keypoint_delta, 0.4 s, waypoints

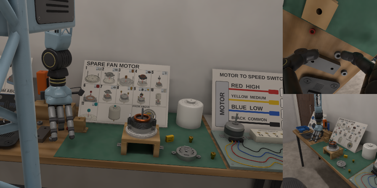R -306 460 904, -1 100 -2, 41 -2 -91, 47, tips 0 -36 158, 30 123 159, 0 34 160, -30 125 157. Base. Camera 1285, 2 32 95, 100 -6 0

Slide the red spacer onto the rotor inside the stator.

R517489531496501481461497495t500506500i500502498m500493499r500499501 B500500500
